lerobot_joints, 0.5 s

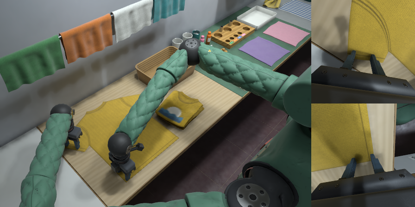R joints 92 -2 -106 101 -92 73 13, 552 294 16, 0 0 -100, -100 0 0, 43. L joints 82 53 -93 93 84 -81 -22, 830 364 15, 0 0 -100, -89 -46 0, 44. Torso joints 612. Base. Camera 63 620 1027, 48 -51 -71, -71 -70 2
{"right_j1.pos": 92.4, "right_j2.pos": -2.1, "right_j3.pos": -106.3, "right_j4.pos": 100.7, "right_j5.pos": -91.6, "right_j6.pos": 73.2, "right_j7.pos": 12.7, "right_grip.pos": 39, "left_j1.pos": 82.2, "left_j2.pos": 53.0, "left_j3.pos": -92.6, "left_j4.pos": 93.2, "left_j5.pos": 84.1, "left_j6.pos": -81.2, "left_j7.pos": -22.0, "left_grip.pos": 40, "t1.pos": 611.9, "forward.pos": 0.0, "left.pos": 0.0, "turn_left.pos": 0.0}

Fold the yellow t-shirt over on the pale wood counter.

{"right_j1.pos": 92.0, "right_j2.pos": -2.2, "right_j3.pos": -106.5, "right_j4.pos": 100.2, "right_j5.pos": -91.6, "right_j6.pos": 73.1, "right_j7.pos": 12.3, "right_grip.pos": 32, "left_j1.pos": 81.8, "left_j2.pos": 52.9, "left_j3.pos": -92.6, "left_j4.pos": 92.8, "left_j5.pos": 84.1, "left_j6.pos": -80.9, "left_j7.pos": -22.3, "left_grip.pos": 35, "t1.pos": 611.7, "forward.pos": 0.0, "left.pos": 0.0, "turn_left.pos": 0.0}
